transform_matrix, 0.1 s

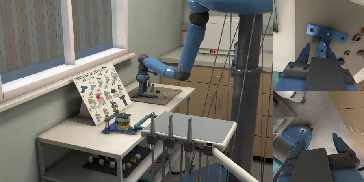R 319 -456 883, 0 0 -100, 0 -100 0, 94. L 487 321 849, 1 1 -100, 55 -84 0, 56. Base. Camera -1419 1698 1563, 79 -55 -29, -57 -82 -1
right matrix: 1.000 0.000 -0.001 0.319 0.000 -1.000 0.000 -0.456 -0.001 0.000 -1.000 0.883; gripper: 0.094
left matrix: 0.836 0.548 0.007 0.487 0.548 -0.836 0.010 0.321 0.011 -0.005 -1.000 0.849; gripper: 0.056
base: 0.000 0.000 0.000

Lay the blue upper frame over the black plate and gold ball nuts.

right matrix: 1.000 0.000 0.000 0.319 0.000 -1.000 0.000 -0.456 0.000 0.000 -1.000 0.883
left matrix: 0.864 0.503 0.002 0.500 0.503 -0.864 0.003 0.308 0.003 -0.001 -1.000 0.847
